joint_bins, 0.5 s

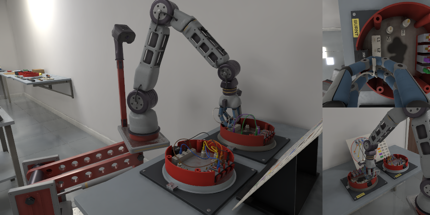R joints 46 13 123 16 41 10, 653 -283 70, 18 8 -98, 37 -93 -1, 0, tips 19 -9 144, 18 0 142, -18 6 146, -18 -8 144. Torso joints 285. Base. Camera 23 -1037 414, 34 90 -27, 93 -36 -2

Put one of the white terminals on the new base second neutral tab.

128 125 126 126 133 130 0 128 128 128 128 128 128 128 128 128 128 128 128 128 128 128 128
